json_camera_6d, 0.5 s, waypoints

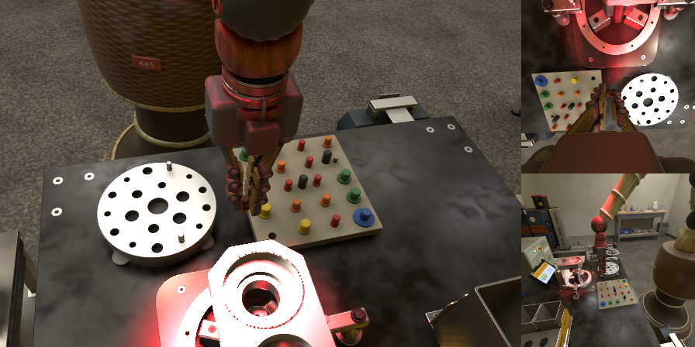R -20 28 564, -8 64 76, -96 14 -22, 9. Base. Camera 547, 8 -64 -76
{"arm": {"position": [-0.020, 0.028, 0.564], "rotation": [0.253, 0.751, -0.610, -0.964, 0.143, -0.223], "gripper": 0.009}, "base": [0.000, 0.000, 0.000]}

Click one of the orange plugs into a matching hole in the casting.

{"arm": {"position": [-0.180, -0.003, 0.573], "rotation": [0.252, 0.753, -0.607, -0.964, 0.140, -0.226], "gripper": 0.000}, "base": [0.000, 0.000, 0.000]}
